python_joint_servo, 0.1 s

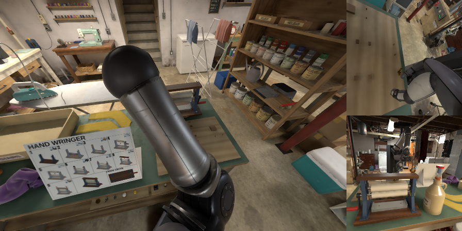R joints 142 1 -39 116 9 -55 140, 302 -364 181, 19 -2 -98, -98 5 -19, 17, tips 13 19 104, 13 60 105, 6 37 62, -8 34 55. Torso joints 828. Base. Head -56 46. Camera 96 -68 682, 39 -58 -72, -83 -56 0
arm.servo_j([2.485, 0.021, -0.674, 2.026, 0.154, -0.958, 2.435])
arm.gripper.move(0.017)
arm.move_thumb(0.013, 0.019, 0.104)
arm.move_index(0.013, 0.060, 0.105)
arm.move_middle(0.006, 0.037, 0.062)
arm.move_ring(-0.008, 0.034, 0.055)
torso.move(0.828)
base.move(0.000, 0.000, 0.000)
head.move(-0.973, 0.797)

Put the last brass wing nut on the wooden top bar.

arm.servo_j([2.438, -0.018, -0.681, 2.112, 0.239, -0.975, 2.573])
arm.move_thumb(0.013, 0.018, 0.104)
arm.move_ring(-0.009, 0.034, 0.055)
